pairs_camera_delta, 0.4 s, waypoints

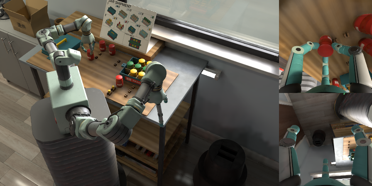R 69 81 1404, 2 70 72, -32 -68 66, 142, tips 0 -82 147, 71 41 147, -71 41 147. L -358 -304 2213, 2 70 72, 55 -60 57, 38, tips 0 27 146, 24 -13 146, -23 -14 146. Base. Camera 2340, -2 -70 -72

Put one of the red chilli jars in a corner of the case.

R: position x=+0 y=+0 z=+0 rotation rx=+0.1 ry=+0.0 rz=+0.0 | L: position x=+60 y=+7 z=-59 rotation rx=+0.5 ry=+5.0 rz=+5.0 grip=-15 thumb thumb_x=+0 thumb_y=-18 thumb_z=-7 index index_x=-22 index_y=+12 index_z=-11 middle middle_x=+22 middle_y=+13 middle_z=-12 | base forward=+0 left=+0 turn_left=+0.0
